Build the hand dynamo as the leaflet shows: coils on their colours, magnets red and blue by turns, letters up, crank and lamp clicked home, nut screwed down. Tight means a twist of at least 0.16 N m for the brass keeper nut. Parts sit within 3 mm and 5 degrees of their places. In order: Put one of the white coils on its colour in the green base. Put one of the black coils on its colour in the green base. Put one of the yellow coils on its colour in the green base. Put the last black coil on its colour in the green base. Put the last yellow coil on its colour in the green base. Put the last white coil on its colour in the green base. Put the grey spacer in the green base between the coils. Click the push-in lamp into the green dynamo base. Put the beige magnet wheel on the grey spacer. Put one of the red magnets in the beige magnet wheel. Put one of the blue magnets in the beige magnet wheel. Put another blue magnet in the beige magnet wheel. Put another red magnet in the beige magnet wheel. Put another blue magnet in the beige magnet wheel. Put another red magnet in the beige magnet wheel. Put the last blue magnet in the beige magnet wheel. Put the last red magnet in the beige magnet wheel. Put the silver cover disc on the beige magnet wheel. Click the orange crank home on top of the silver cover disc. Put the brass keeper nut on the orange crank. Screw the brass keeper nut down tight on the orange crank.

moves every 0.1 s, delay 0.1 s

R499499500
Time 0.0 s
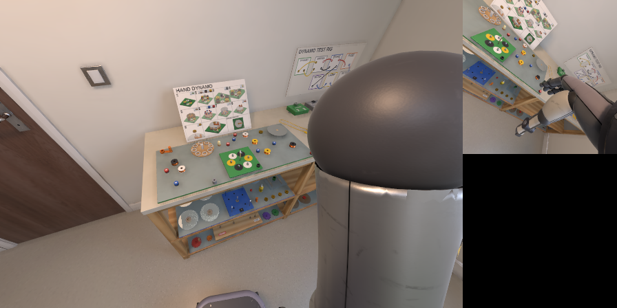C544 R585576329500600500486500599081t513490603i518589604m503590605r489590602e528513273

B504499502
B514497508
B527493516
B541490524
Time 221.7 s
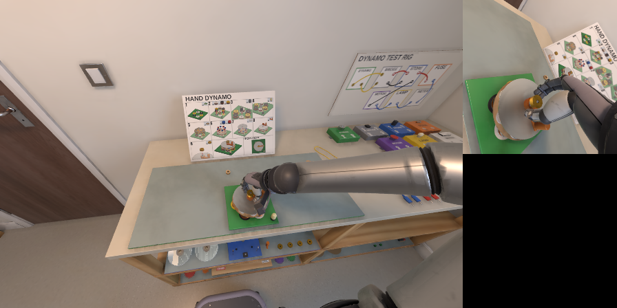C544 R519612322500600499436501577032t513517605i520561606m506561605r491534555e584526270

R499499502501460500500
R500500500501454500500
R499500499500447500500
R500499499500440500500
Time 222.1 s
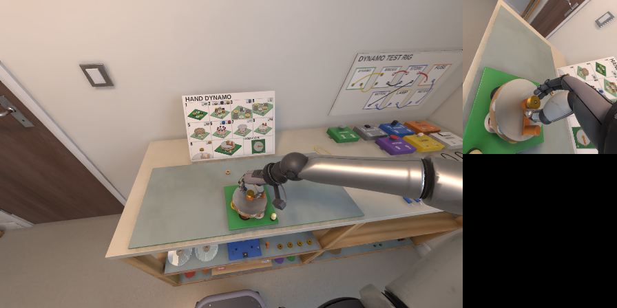C544 R518612323500600500410500543032t513517605i520561606m506561605r491534555e594541272

R499499499500433500500
R499499499500429501500
R498499499500426501500
R497499499500426501500
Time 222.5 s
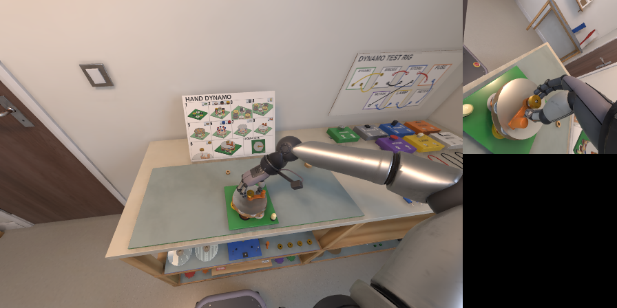C544 R519613323501600500404501474032t513517605i520561606m506561605r491534555e593551281

R497499499500426501500e456503542
R498499499500426500500
R499499499500426500500
R499499499500426499500
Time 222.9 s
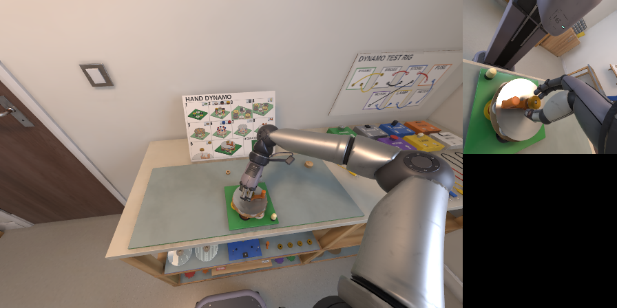C544 R519612323500600501452501412032t513517605i520561606m506561605r491534555e581552294

R499499499500427499500t500505500i500494500m500496500
R499499499500427499500t500506500i500493500m500495500e464498516
R499499500500431499500t500506500i500493500m500495500
R499499500500449499500t500505500i500493500m500495500
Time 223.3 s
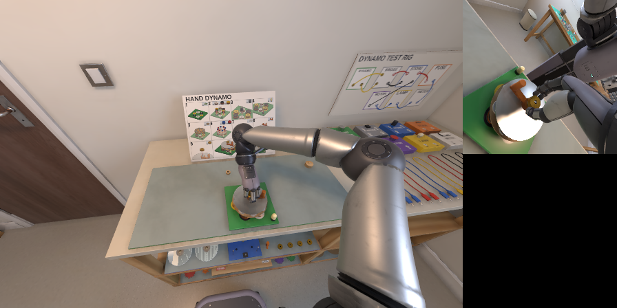C544 R519612323499600501530501405023t513521605i520556606m506558605r491534555e568551301

R499499500500470499500t500500499i500498499m500495500
R499499499500488499500t500504499i499496499m500499500
Rt500509498i499494498m500498499r500500499
Rt500512497i499493498m499497498r500500497
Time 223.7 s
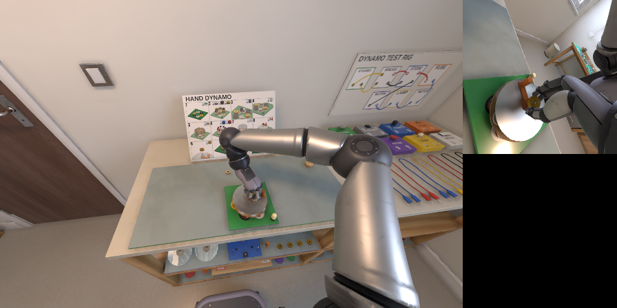C544 R519612323500600501561501421022t513521605i520555606m506556606r491534555e563550303

Rt500509498
R499499499500512500500
R499499499500533500500m500497499r500500498
R499499499500554501500t499509498r500500498
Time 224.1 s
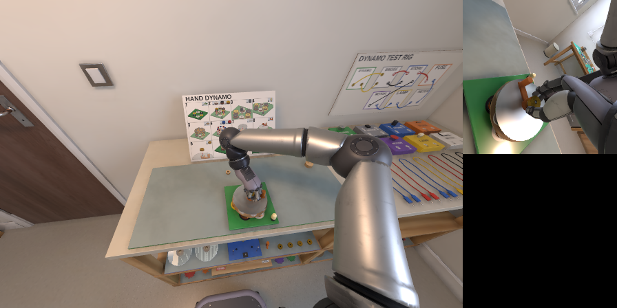C544 R519612323500600501557501418020t513522605i520555606m505555605r492534552e562550303

R499499499500567501500r500500498e531506489
R499499499500572501500t501509498r500500498
R499499499499573500500r500500498
R499499499499573500500t502510497r500501498
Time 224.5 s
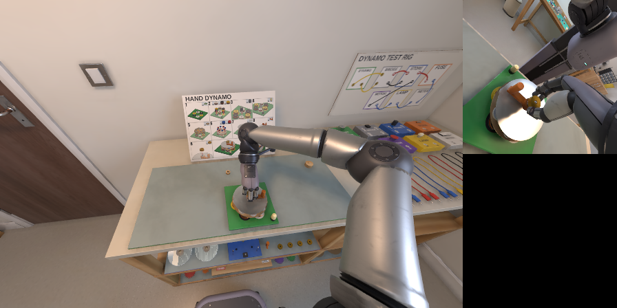C544 R519612323500600501491501400020t512522605i520554606m505555605r492534550e570551300

R499499500499573501500
R499499500500573501500
R499499500500573501500r500501499e546503458
R499499500500573501500t502510498i499492498m500495498
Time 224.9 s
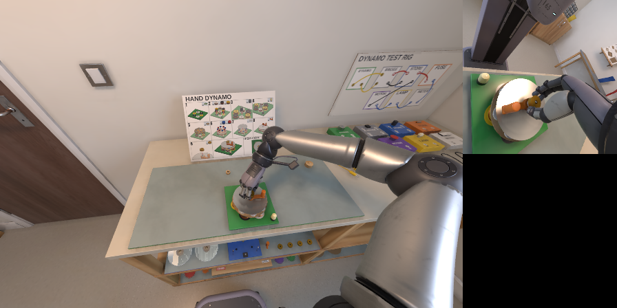C544 R519612323501600501423501437020t512523604i520555606m505556605r491535548e584552291

R499499500500573501500t502511498r500501499
R499498500500570502500i498492498
R498498499500565502500
R498499499501559502500i498491497
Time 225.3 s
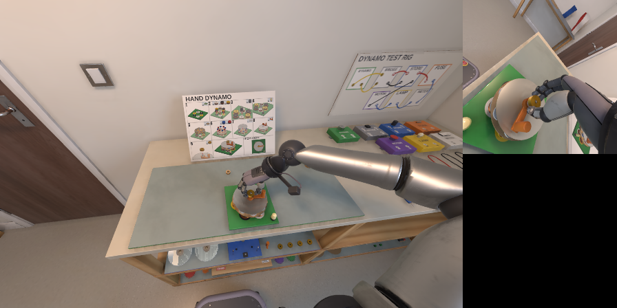C544 R519612323501600500401501510019t512523605i521555606m505556605r491536547e596551278

R498499500501550501500
R498498500501542501500
R499498500500537501500e451434487
R500499499499534501500t503512496i498493498e458451491
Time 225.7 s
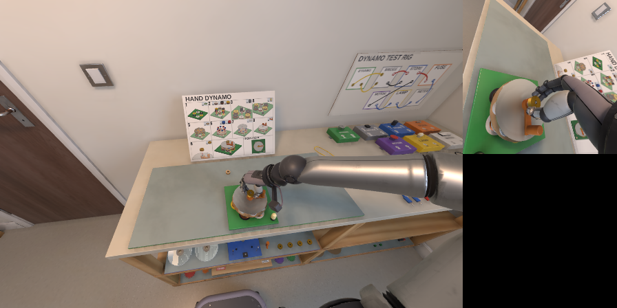C544 R518612323501600501420500560019t512522605i521554605m505555605r491536547e592536271

R500500498499536501500e483482498
R500500499499546501500e500506509
R500498500501557501500
R499498501502567501500t504510498i498491498m500494498
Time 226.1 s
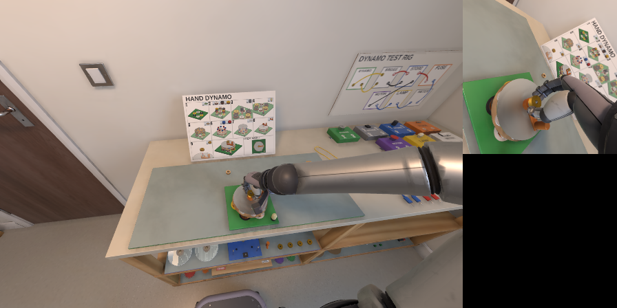C544 R519613322501600499451501587019t512524604i520555606m505556605r491536547e583526269

R499498501502572501500
R499498500502574501500
R499498500501569501500t501508498i499493498m500497499
R499499499501549500500t500503500i500499500m500499500
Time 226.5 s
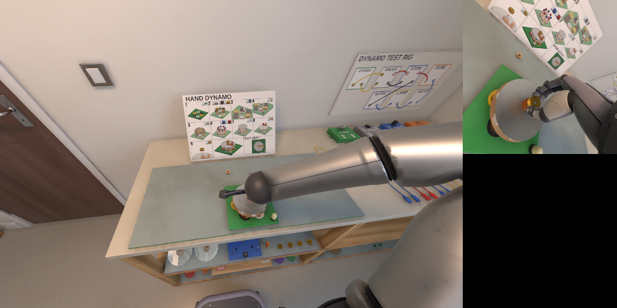C544 R519612323500600500526500597020t514522605i520554606m505555605r491536547e572523278

Rt500500499i500502500m500502500
R499499499500511500500t500499500i500503500m500503500
Rt501498500i500504500m500504500
R499499499500501500500t500496500i500506500m500505500
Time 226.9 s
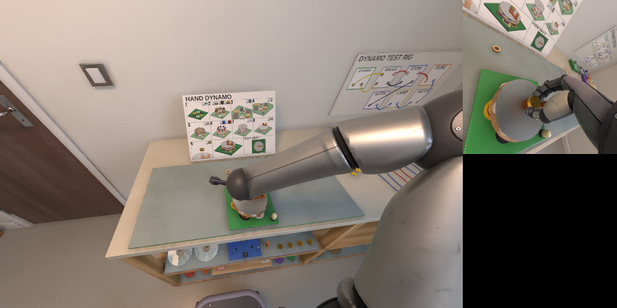C544 R519612323500600501556500583024t513521605i520557606m505557605r491536547e561521282

Rt500496500m500503500r500499504
Ri500503499m500502500
Rr500499504
R499500500r500499504
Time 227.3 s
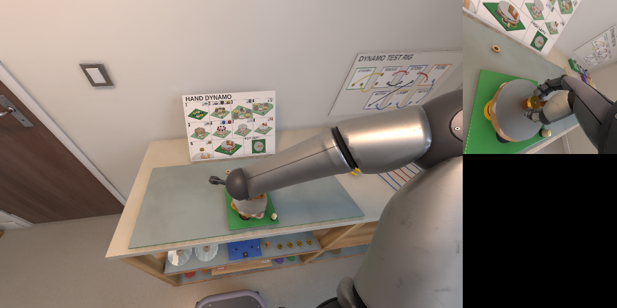C544 R519612323500600501556500583032t513517605i520562606m505561605r492535551e560521282

Rr500499504
Rt499500500
R499500500500495500500e506503501
R500500500500475500500i500499500e524505494
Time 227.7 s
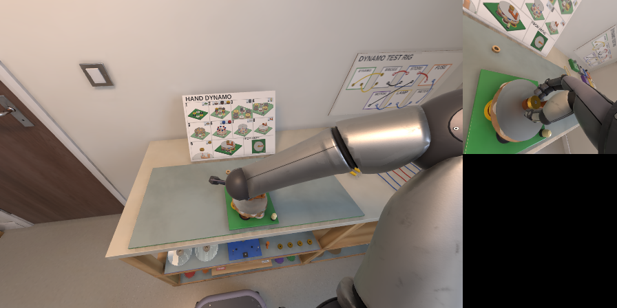C544 R518612323500600501556500583033t513517605i520562605m505561605r492534555e560521282

R500500500500454499500
R500499499500437499500
R500499498500429499500e565523472
R499499498500428500500
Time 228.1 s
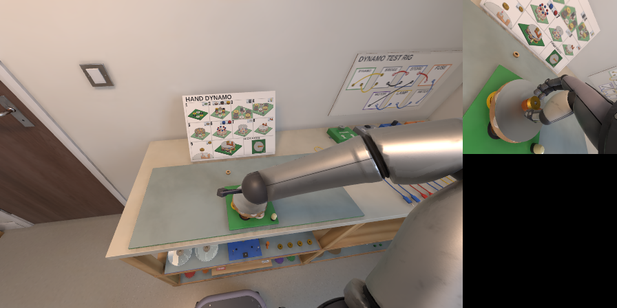C544 R519613323500600500512500599032t512517605i520561605m505561605r492534555e570523279

R499500498500430500500e537512473
R499500499501440500500
R498498501502450501500e509501489
R498497502503459501500e524524498
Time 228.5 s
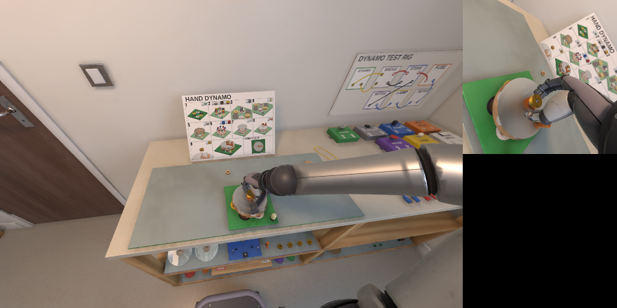C544 R519613322501600499443502582032t512517605i520561605m505561605r492534555e584527271

R498497503502463501500
R500499501501459500500
R500500500500453500500
R500500499500445500500
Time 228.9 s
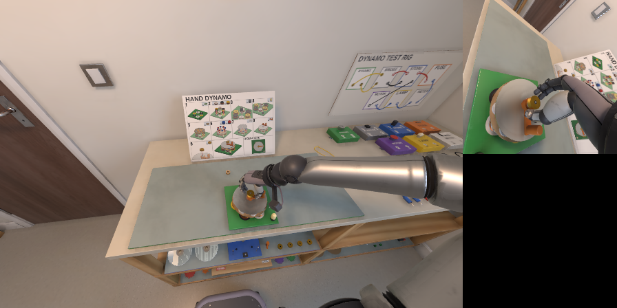C544 R518613323501600500414500551032t512517605i520561605m505561605r492534555e592537271

R499499499500438500500
R499499499500431500500
R498498499500427501500
R498499499500425501500
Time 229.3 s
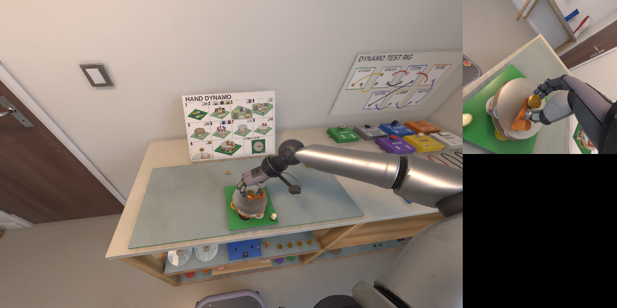C544 R519613323502600500401502487032t512517605i520561605m505561605r492534555e595550279

R497499499500425501500
R498499499500425501500e455503541
R498499499499425500500
R499499499499425500500
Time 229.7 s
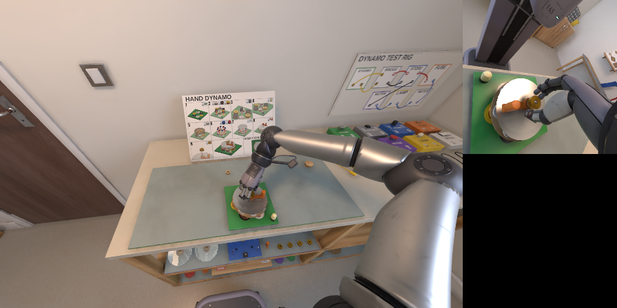C544 R519613323500600501441501419032t512517605i520561605m505561605r492534555e583551292

R499499499500425499500
R499499499500426499500t500506500i500495500m500496500
R499499499500426499500e465497514
R499499500500431499500i500495500m500496500
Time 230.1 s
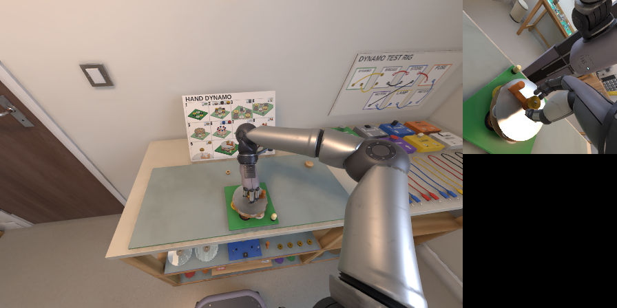C544 R519613323499600501518501402028t512519605i520559605m505560605r492534555e569551301

R499499500500450499500i500495500m500496500
Rt500499500i500495500m500496500
R499499499i499500500m500495500
Rt500505499i499498499m500500499
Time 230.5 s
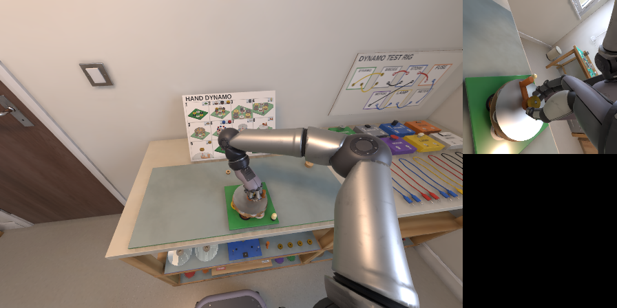C544 R519612323500600501565501424022t512521605i521555606m505556605r492534555e562550303

Rt501509498i499496499m500498499r500500499
Rt501510498r500500498
R499499499500514500500t501508498i499495499m500496499
R500499499500535500500r500500498
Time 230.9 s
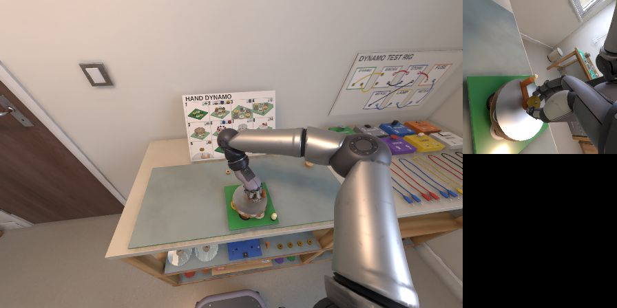C544 R519612323500600501566501425021t513523604i520556606m505556605r492534554e562550303

R500499499500554500500i499494498r500500498
R500499499500566500500r500500498e528506491
R499499499500570501500
R499499500500572501500i500496499r500500498
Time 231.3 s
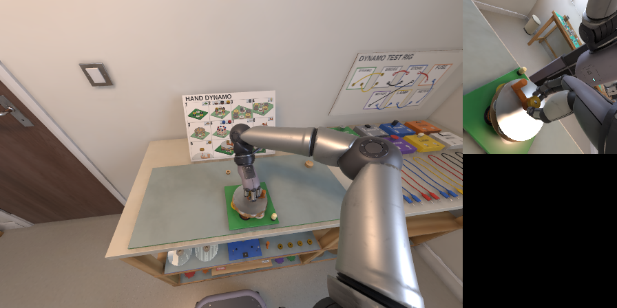C544 R519612323500600501517501401020t512522604i520555605m505555605r492534551e566550302

R499499500499572501500
R499499500499572501500t502510498i499495499m500496498r500500498
R499499499499572501500i499494498m500495498r500501498e547503465
R499499499500572501500t502511497
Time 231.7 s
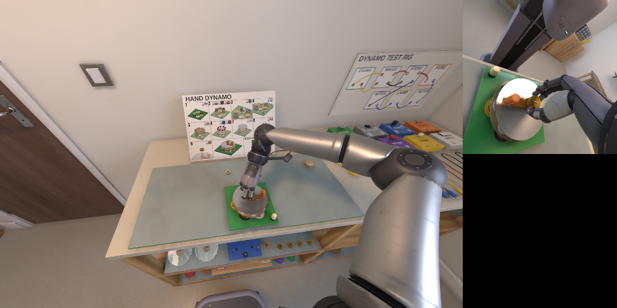C544 R519613323500600501442501418020t512523604i520555605m505555605r492534549e579552295

R499499499500571501500i499493498r500501498
R499499499500571501500
R499499499500570501500r500501499
R499499499501567502500e519485462
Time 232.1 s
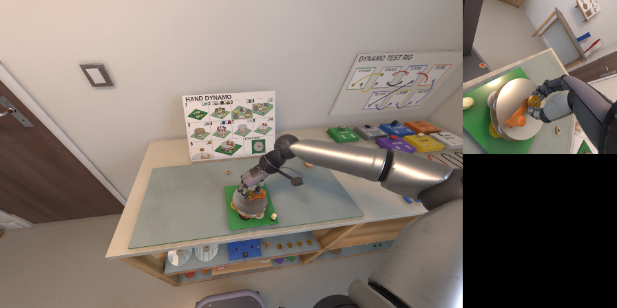C544 R519613323501600500402501483020t512523604i521555605m505555605r492535547e592552283

R498498499501561502500
R498498499501550502500
R498498499500541501500
R498499500500535501500e462439487
